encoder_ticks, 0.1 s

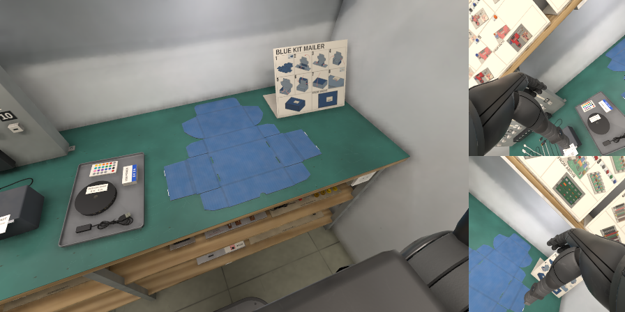R joints 162 38 -134 82 120 -75 30, 513 -247 1361, 0 0 -100, 100 0 0, 81, tips 13 -10 103, 18 89 104, 3 90 105, -11 90 102, -24 88 86. L joints 161 40 -135 84 119 -74 29, 519 266 1344, 0 0 -100, -100 0 0, 81, tips 13 10 103, 18 -89 104, 3 -90 105, -11 -90 102, -24 -88 86. Torso joints 733. Base. Head -20 50. Camera 126 -26 1398, 60 -22 -77, -34 -94 0
3886,2475,528,2981,3418,1189,2389,81,13,-10,103,18,89,104,3,90,105,-11,90,102,-24,88,86,3878,2507,515,3000,3397,1208,2379,81,13,10,103,18,-89,104,3,-90,105,-11,-90,102,-24,-88,86,733,0,0,2048,1821,2617

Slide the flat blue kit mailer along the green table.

3861,2470,549,2982,3402,1201,2385,81,13,-10,103,18,89,104,3,90,105,-11,90,102,-24,88,86,3878,2507,515,2999,3397,1209,2379,81,13,10,103,18,-89,104,3,-90,105,-11,-90,102,-24,-88,86,733,0,0,2048,1822,2617
